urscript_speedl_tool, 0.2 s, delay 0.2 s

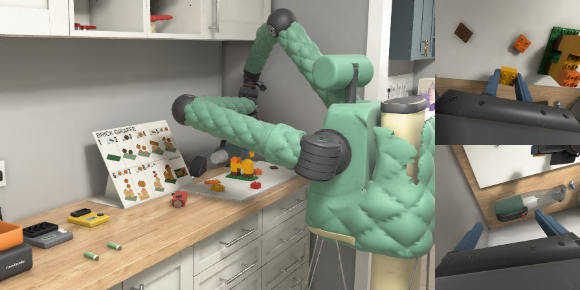R 134 316 2627, -17 98 -6, -52 -14 -84, 110. L 147 476 2437, 0 100 1, -65 1 -76, 31. Camera 576, 0 18 98, 100 0 0

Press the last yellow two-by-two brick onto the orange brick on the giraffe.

speedl(in_tool([-0.001, 0.001, 0.000, 0.00, 0.00, 0.00]), a=5) # right
rq_move(0) # right
speedl(in_tool([0.024, 0.181, -0.057, 0.02, -0.02, -0.18]), a=5) # left
rq_move(205) # left
